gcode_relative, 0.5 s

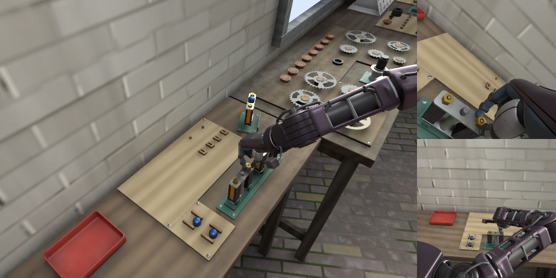R 555 -143 971, 0 0 -100, 100 10 0, 0, tips 5 31 104, 21 45 105, 6 38 58, -8 34 53, -18 34 48. Base. Camera 263 254 1536, 53 -47 -70, -66 -75 1

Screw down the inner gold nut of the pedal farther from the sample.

M100 (thumb) 3.0 0.8 -2.2
M100 (index) -2.6 0.4 -1.1
